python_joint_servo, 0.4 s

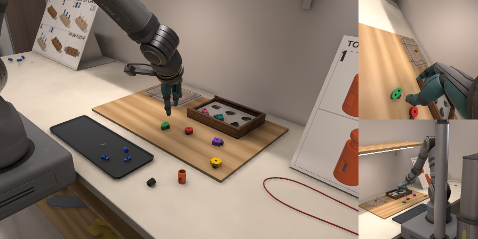R joints 33 17 7 120 59 32 -102, 457 -98 825, 1 0 -100, 90 44 1, 26, tips 13 12 105, 13 66 105, 5 37 62. Torso joints 457. Base. Camera -45 -607 1165, 64 61 -47, 70 -72 1
arm.servo_j([0.578, 0.299, 0.116, 2.102, 1.026, 0.561, -1.783])
arm.gripper.move(0.026)
arm.move_thumb(0.013, 0.012, 0.105)
arm.move_index(0.013, 0.066, 0.105)
arm.move_middle(0.005, 0.037, 0.062)
torso.move(0.457)
base.move(0.000, 0.000, 0.000)

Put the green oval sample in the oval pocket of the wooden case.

arm.servo_j([0.598, 0.236, 0.134, 2.232, 1.144, 0.476, -1.833])
arm.move_middle(0.005, 0.037, 0.063)
base.move(0.000, 0.000, -0.001)
